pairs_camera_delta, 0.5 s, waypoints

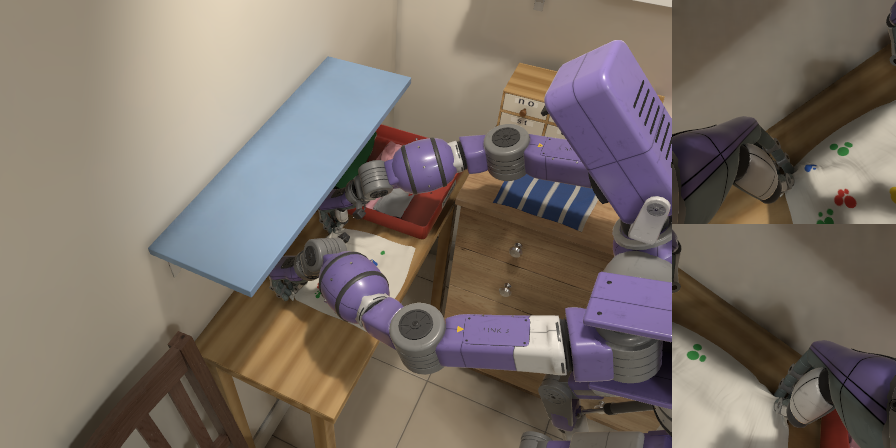R -4 12 1553, 4 68 73, -89 -31 34, 0, tips 16 44 122, 20 56 126, 4 53 124, -12 49 121. L -99 151 1431, 4 68 73, 89 31 -34, 0, tips 17 -44 122, 22 -58 125, 4 -53 124, -12 -51 122. Base. Camera 1168, -4 -68 -73

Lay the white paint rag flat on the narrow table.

R: position x=-5 y=+0 z=+5 rotation rx=+0.0 ry=+0.0 rz=+0.0 thumb thumb_x=+1 thumb_y=+11 thumb_z=-4 index index_x=+0 index_y=-11 index_z=-4 middle middle_x=+1 middle_y=-2 middle_z=-1 ring ring_x=+0 ring_y=+2 ring_z=+0 | L: position x=-5 y=+1 z=+4 rotation rx=+0.0 ry=-0.1 rz=+0.0 thumb thumb_x=+0 thumb_y=-9 thumb_z=-4 index index_x=-2 index_y=+11 index_z=-4 middle middle_x=+1 middle_y=+3 middle_z=-1 ring ring_x=+0 ring_y=+0 ring_z=+0
